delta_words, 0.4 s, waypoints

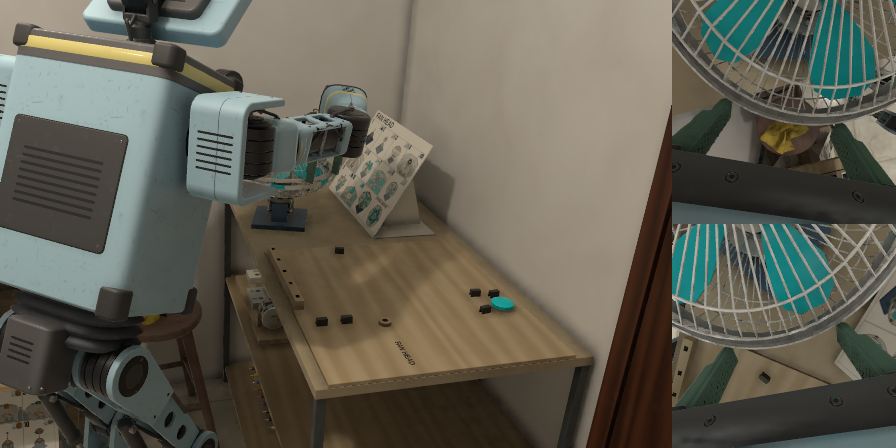R 4 577 1789, -12 99 8, 59 1 81, 104. L -247 577 1898, 13 99 -2, -19 0 -98, 104. Base. Camera 754, 3 37 93, 100 -7 0

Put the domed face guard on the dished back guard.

R left 4 down 7 away 1 tipaway 0 close 1 L right 2 down 7 near 2 tipaway 0 close 1 B500500500
